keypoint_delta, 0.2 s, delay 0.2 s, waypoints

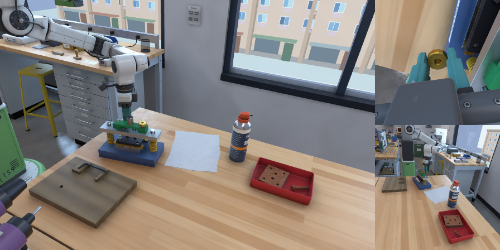R -227 556 969, 0 100 0, 11 0 -99, 29. Base. Camera 667, 2 51 86, 100 -4 0

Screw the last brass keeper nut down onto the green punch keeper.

R495450472484501485515501516 B500500500
